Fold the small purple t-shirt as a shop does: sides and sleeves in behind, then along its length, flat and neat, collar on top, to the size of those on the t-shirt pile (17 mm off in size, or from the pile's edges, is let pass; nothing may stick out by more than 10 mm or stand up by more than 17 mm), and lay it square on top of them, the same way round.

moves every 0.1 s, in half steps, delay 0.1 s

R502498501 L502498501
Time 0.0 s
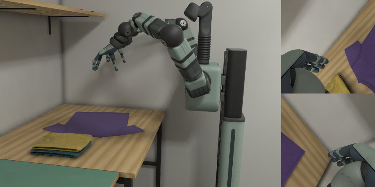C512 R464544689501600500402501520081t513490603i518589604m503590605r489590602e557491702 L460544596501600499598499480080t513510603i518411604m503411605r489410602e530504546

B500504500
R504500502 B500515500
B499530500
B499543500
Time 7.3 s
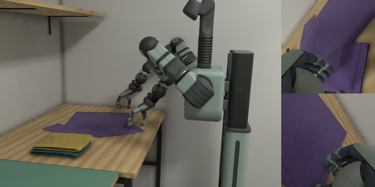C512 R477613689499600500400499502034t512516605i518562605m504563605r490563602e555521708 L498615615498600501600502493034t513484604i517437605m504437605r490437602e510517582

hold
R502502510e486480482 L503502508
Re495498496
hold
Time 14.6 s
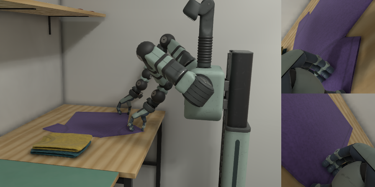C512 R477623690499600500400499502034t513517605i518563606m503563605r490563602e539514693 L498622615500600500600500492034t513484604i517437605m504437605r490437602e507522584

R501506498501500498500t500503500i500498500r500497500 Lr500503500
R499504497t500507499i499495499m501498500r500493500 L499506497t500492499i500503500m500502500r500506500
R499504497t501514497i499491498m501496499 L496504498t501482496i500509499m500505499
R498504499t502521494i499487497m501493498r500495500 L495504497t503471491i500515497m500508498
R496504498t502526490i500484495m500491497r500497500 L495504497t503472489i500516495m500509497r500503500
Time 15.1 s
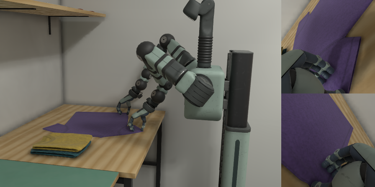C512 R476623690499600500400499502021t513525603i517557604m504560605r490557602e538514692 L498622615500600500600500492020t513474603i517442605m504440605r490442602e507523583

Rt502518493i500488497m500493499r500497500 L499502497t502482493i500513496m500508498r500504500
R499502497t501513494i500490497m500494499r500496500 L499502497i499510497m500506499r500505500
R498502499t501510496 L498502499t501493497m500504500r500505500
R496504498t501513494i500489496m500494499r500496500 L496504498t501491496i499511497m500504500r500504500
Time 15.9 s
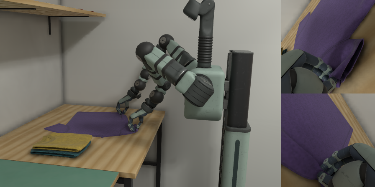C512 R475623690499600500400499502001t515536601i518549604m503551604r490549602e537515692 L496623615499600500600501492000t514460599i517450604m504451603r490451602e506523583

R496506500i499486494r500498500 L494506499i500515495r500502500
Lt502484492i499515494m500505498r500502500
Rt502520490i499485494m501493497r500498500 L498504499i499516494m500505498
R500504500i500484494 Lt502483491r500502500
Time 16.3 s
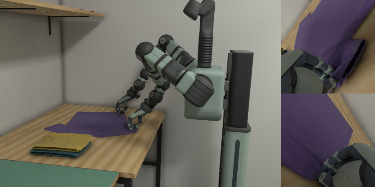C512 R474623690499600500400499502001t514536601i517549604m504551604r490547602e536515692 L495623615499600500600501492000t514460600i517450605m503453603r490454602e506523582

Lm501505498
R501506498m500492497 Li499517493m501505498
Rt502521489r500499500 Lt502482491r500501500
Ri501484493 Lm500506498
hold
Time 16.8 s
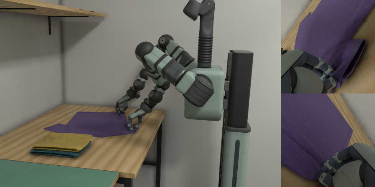C512 R473623690499600500400499502001t514536602i517548605m503550604r490545602e536515691 L495623615499600500600501492000t514460601i518450605m504453604r490455602e506523582

Lt502482490i499518493r500501500
Rt501522489m500492497r500499500
Lt502481489m501506497r500501500
L503506499501500498500r500501500
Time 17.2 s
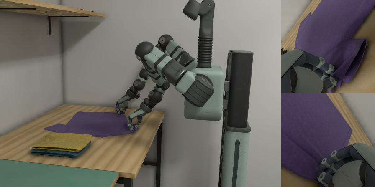C512 R473623691499600500400499502001t515536602i521548605m503550605r490544602e536515691 L494622615499600500600501492000t515460601i522452605m504454604r490456602e506523582

Rt501523488i496484493m501491496
Lm500506497
hold
Ri492487494r500499500
hold
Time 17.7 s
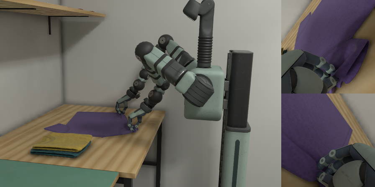C512 R473623690499600500400499502000t514535602i524545604m504550605r490544602e536515691 L495622615499600500600501492000t515459601i522452605m503455604r490457602e505523582

Ri494487494
Ri500484493
R504506502
hold
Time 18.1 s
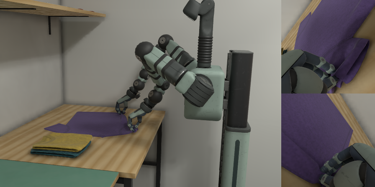C512 R473623690499600500400499502000t508536602i514547605m504550604r490544602e536515691 L495622615499600500600501492000t515459601i522452605m503455604r490457602e505523582

Rt508524488
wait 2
R504502502500500496500 L500490500500500496500
R504496502499500493500 L497474501500498491500
R500492500502500492500 L492464498500498491500r500501500
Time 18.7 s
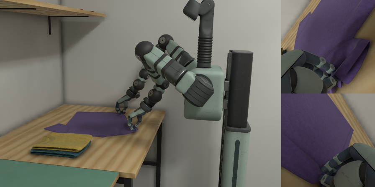C512 R473623691501600499400501502000t508536602i514547605m504550605r490544602e536515691 L494620615502600500600498493000t515459601i522452605m503455604r490457602e505521579

R499490497501500494500 L490460497501498494500m501506497
R497486496501500494500m500491496 L487462498501500494500
R496486498499500493500 L483464498501500494500
R496488500499500493500 L479466498498498495500
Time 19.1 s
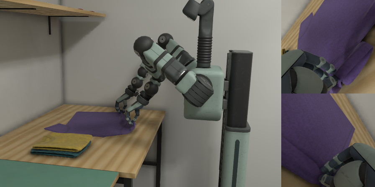C512 R473620691506600500400506502000t508536602i514547605m504550605r490544602e536513689 L491612615507600500600493493000t515459601i522452605m504455604r490458602e504516571

R494488499501500494500 L474466498498498495500
R494488499501500494500 L471468499501500494500
R493488496501500494500 L470470498501500494500
R493490496501500494500 L465472499500500496500
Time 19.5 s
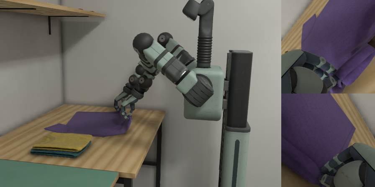C512 R471618691511599500401511502000t508536602i514547605m504550605r490544602e535512686 L485606615511599500599489494000t515459601i522452605m504455604r490458602e504513565

R492490498499500493500 L462474499500500496500
R491492500499500493500 L461478499500498496500
R489492499501500494500 L459480498500498496500
R490492497501500494500 L456484499501500494500
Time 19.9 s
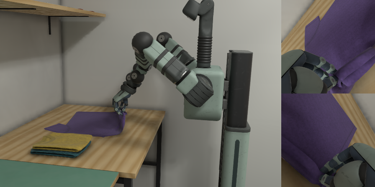C512 R469617691516599500401516502000t508536602i514547605m504550605r490544602e533512684 L476601616515599499599485495000t515459601i522452605m504455604r490458602e503512561

R490492497501500494500 L456486499501500494500e487514491
R490494497501500494500 L456490499500500496500e487516496
R489494499501500494500 L455492500500500496500
R489496499499500493500 L455496500500498496500
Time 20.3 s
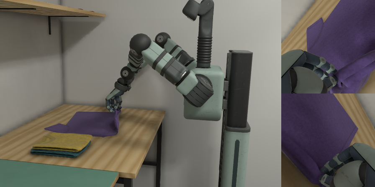C512 R466615691522598500402522502000t508536602i514547605m504550605r490544602e531513682 L465599616520598499598480495000t515459601i522452605m504455604r490458602e501515559

R492498498499500493500r500499500 L458498499500498496500
R495498497 L474498498
hold
hold
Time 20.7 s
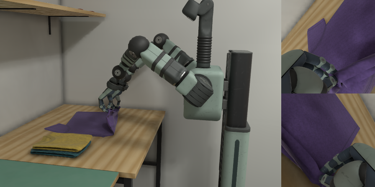C512 R465615691524597499403524502000t508536602i514547605m504550605r490543602e530514681 L460599616522598499598478496000t515459601i522452605m504455604r490458602e500516560

hold
hold
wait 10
R501498498 L499500497
R496498498501500498500 L490502497501500498500
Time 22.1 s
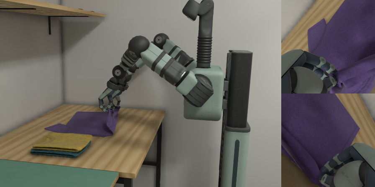C512 R465615691524597499403524502000t508536602i514547605m504550605r490543602e530514681 L460599616521598499598479496000t515459601i522452605m504455604r490458602e500516560

R492498498 L479504498500500496500
R489500499500500496500 L471506499500500496500
R489500499501500494500 L467508499500500496500
R487500498501500494500 L467510499500500496500
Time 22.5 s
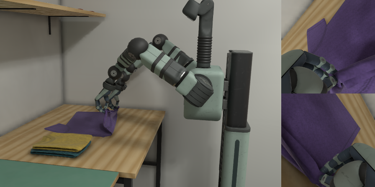C512 R463616691528596500404528502000t508536602i514547605m504550605r490543602e527515680 L453601616525597499597475496000t515459601i522452605m504455604r490458602e498519562

R486500497500500496500 L465512499500500496500
R487502498499500493500 L465516499500498496500
R487502498499500493500 L467518499500498496500
R487504498501500494500 L470520498501500494500
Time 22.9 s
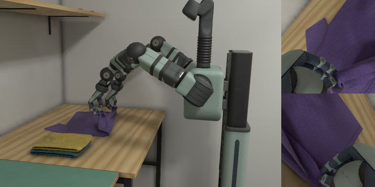C512 R460616691532595499405532502000t508536602i514547605m504550605r490543602e524518679 L447604616529596499596471497000t515459601i522452605m504455604r490458602e496524566

R487504498501500494500 L470522498501500494500
R490504497499500493500 L472526498500500496500
R490504497499500493500 L477528498500500496500
R492504498501500494500 L480528499500498496500
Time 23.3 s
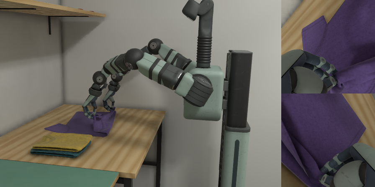C512 R457618691537593499407537502000t508536602i514547605m504550605r490543602e521522678 L440610616534594499594466497000t515459601i522452605m504454604r490458602e495531571

R494504499501500494500 L485526499500498496500
R495504497501500494500 L488526497500500496500
R496504498501500494500 L490526497502500496500
R496504498500500496500 L494524499502500496500
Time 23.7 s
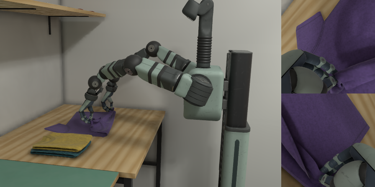C512 R456619691541591499409541502000t508536602i514547605m504550605r490543602e519525676 L437616617537593499593463498000t515459601i522452605m504454604r490458602e494538574

R498504499499500497500 L496520498
L501510498499500497500
hold
hold
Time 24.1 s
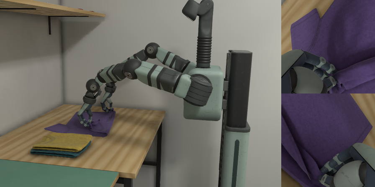C512 R455620691543590499410543501000t508536602i514547605m504550605r490543602e518526676 L437618617538592499592462498000t515459601i522452605m504454604r490458602e494541576

hold
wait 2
L503500495
hold
hold
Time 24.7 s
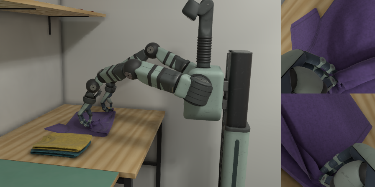C512 R455620691542591499410543502000t508536602i514547605m504550605r490543602e518526676 L437619616538592499592462498000t515459601i522452605m504454604r490458602e494541576

hold
hold
R504498497 L509494495
R505496498 L513492495
R508496497 L517490497
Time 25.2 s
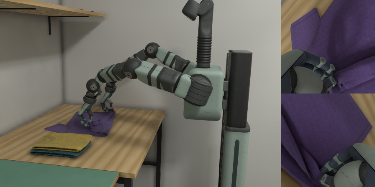C512 R456619691542591499409542502000t508536602i514547605m504550605r490543602e518526676 L438618616538592499592462498000t515459601i522452605m504454604r490458602e493539575

R510498498 L519492498
R510498498 L518496495
R507498499 L515498496
R505500498 L514502498
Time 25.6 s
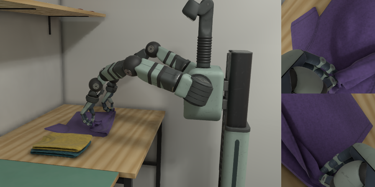C512 R457619691543591499410543502000t508536602i514547605m504550605r490543602e519525677 L441617616538592499592462498000t515459601i522452605m504454604r490458602e493537572

R505502498 L512506497
R505502498 L511510496
R504502497 L508510497
hold
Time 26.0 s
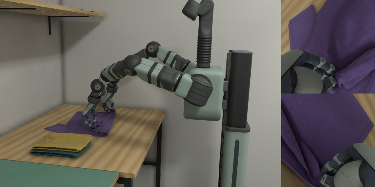C512 R458620691542591499409542502000t508536602i514547605m504550605r490543602e519525677 L443619616538592499592462498000t515459601i522452605m504454604r490458602e493536571

hold
hold
hold
R503496499 L504488497
R505492498502500501500 L506476496501500503500
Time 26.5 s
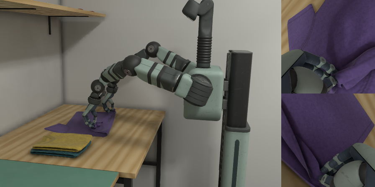C512 R458620691543590499410543501000t508536602i514547605m504550605r490543602e519525677 L443618616538592499592462498000t515459601i522452605m504454604r490458602e493536571

R505490498501500503500 L511468496500500504500
R506490496500500504500 L512464497500500504500
R508490497500500504500 L515462496500500504500
R509490500500500504500 L520462496500500504500
